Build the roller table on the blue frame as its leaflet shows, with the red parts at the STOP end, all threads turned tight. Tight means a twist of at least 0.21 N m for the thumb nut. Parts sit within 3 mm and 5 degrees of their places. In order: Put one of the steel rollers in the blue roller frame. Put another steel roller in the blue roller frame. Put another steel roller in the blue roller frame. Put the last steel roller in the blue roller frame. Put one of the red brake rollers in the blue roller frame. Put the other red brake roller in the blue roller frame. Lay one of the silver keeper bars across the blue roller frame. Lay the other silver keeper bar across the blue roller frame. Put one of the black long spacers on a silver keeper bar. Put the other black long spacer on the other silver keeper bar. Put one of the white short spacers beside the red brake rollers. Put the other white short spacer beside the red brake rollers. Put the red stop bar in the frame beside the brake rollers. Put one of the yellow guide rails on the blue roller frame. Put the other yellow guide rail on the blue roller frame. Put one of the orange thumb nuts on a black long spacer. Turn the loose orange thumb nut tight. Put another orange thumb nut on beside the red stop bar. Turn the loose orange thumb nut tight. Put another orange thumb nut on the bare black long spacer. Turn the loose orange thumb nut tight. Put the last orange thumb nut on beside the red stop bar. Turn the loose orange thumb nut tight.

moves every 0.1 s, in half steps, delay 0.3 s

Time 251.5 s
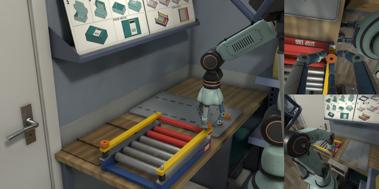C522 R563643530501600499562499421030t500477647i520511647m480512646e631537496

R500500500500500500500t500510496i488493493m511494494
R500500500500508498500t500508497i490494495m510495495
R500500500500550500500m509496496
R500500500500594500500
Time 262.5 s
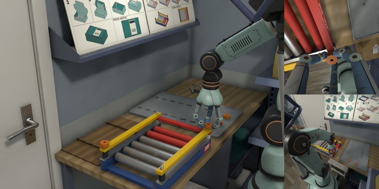C522 R563644530500600498599500511024t500481646i519501645m487518646e629537497

Rt500494500i506509501m492499500
Ri503510502m493496501
Rt500498501i500507501m496496501
R500490498500502500500m498496501
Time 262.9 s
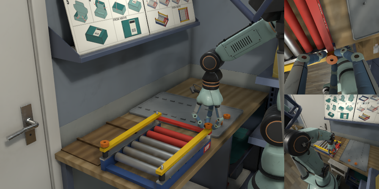C522 R563644530500600498600500510035t500475646i524507645m481519646e629537496

R502478498500504500500
R502474504500496500500
R501474510500484498500
R500480526500462498500
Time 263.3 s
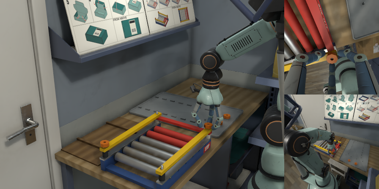C522 R563642530500600498600500508039t500473647i524514646m477515647e631537496

R501486544498442496500
R506502562498422494500
R513516577496404494500
R521532587496396496500
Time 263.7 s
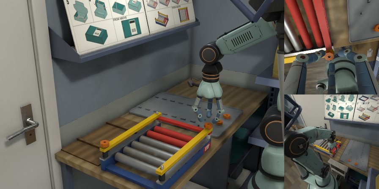C522 R563637535502600498594499534039t500473647i524514646m477514647e628537494

R531544590496392498500
R541550588496392500500
R551550587496390502500
R555544581498398506500
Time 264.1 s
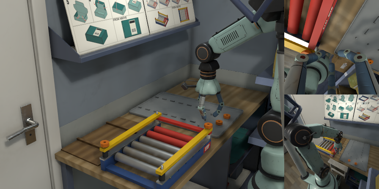C522 R568644553506600497546500589039t500473647i524514646m477514647e613536499

R556538575500404508500
R550532561502420506500
R541526548504436504500
R530518532504454504500
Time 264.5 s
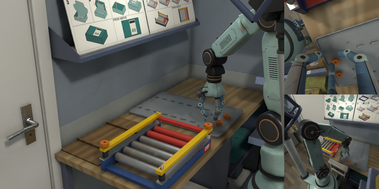C522 R579653571503600497470503595039t500473647i524514646m477514647e603537509

R519510519502470502500
R509504510500484500500
R502502504
hold
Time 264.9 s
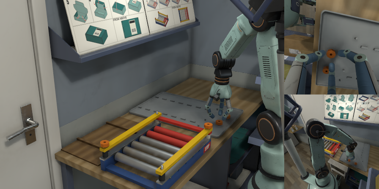C522 R586657579500600499438501579039t500473647i524514646m477514647e601538515

hold
hold
R500502500502492500500
R500506500500482500500
R500508500500472500500
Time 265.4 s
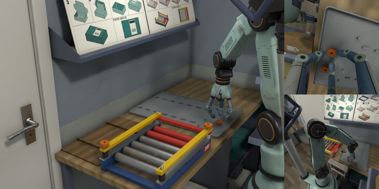C522 R586658580500600499436501577039t500473647i524514646m477514647e601539515

R500512500500468500500
R500522500500474500500
R500528500500484500500
R500526500
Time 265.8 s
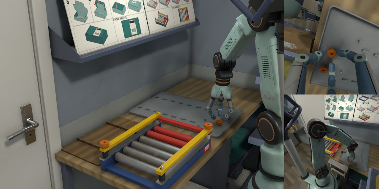C522 R586659580500600500425500566039t500473647i524514646m477514647e600539516

R500520500
R500510500
hold
hold
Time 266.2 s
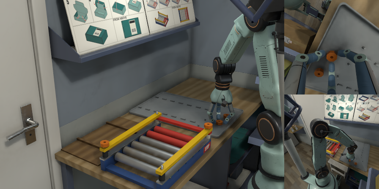C522 R586664580500600499419500558039t500473647i524514646m477514647e599540520

Rt500506500i496498500m505497500
hold
Rt500506499i496498500
Rt500505499i496498500m505497499
Rt500504500i496498500
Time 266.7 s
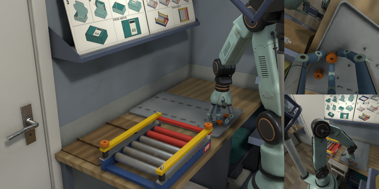C522 R586665580500600499419500558035t500475647i522513646m478513647e599540521

Rt500501500i499499500m502499499
Rt500503498i495497497m505496497
Rt500507497i492495496m509494496
Rt500507497
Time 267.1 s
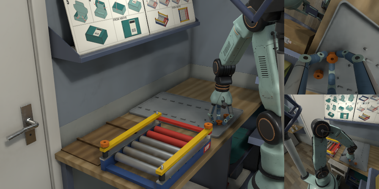C522 R586665580500600499419500559028t500479647i520512647m481511647e599540521

hold
hold
R500488500
R500476498500496500500
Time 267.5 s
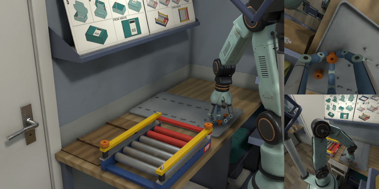C522 R586665580500600499419500559026t500480646i519511646m482511646e599540521

R493466490500484500500
R483462483500468500500
R466458466498444498500
R449454447498426496500
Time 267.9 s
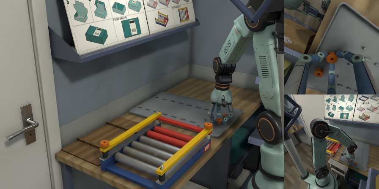C522 R586663580500600499418500558026t500480646i519511646m482511647e600539519

R434452430496416498500
R427452418494410498500
R425456414494410498500
R422460408494410500500
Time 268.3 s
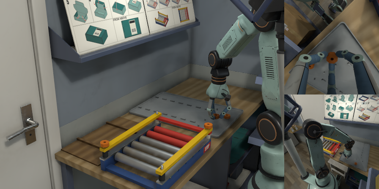C522 R577652570502600499401502514026t500480646i519511646m482511647e605537506

R426464404494408502500
R430468402494404504500
R434472398494402504500
R436476392494400504500
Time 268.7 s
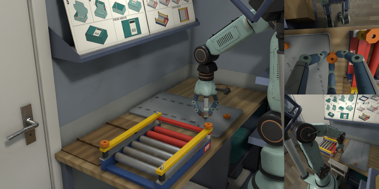C522 R563644554504600498410503456026t500480646i519511646m482511647e612536501

R440484391494400504500
R441490389496398504500
R443494387496398504500
R443498385496396502500
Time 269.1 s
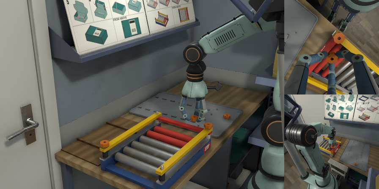C522 R547637528503600498472499404026t500480646i519511646m482511647e619536506

R445502385496398502500
R445504385496400502500
R445506385496400502500
R445508385496398502500
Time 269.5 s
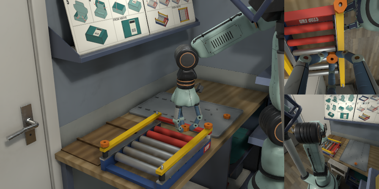C522 R536636504503600500547498412026t500480646i519511646m482511647e611537511

R448508395496404502500
R455506409498414502500i492497497m508495497
R464506428498430502500
R473506446498446502500
